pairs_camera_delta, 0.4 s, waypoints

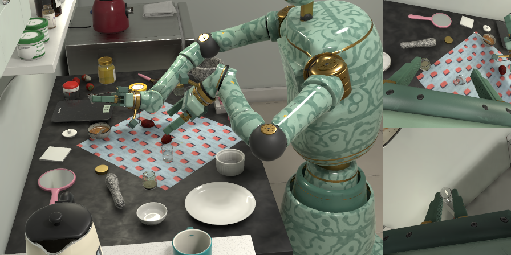R -327 -97 1951, -91 -2 -40, 40 6 -91, 20. L -65 -20 1718, -74 56 38, 7 -49 87, 101. Base. Camera 1016, -3 -87 -49

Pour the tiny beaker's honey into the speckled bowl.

R: position x=-5 y=+28 z=+20 rotation rx=-14.9 ry=+6.1 rz=-15.0 grip=-5 | L: position x=+0 y=+0 z=+0 | base forward=+0 left=+0 turn_left=+0.0
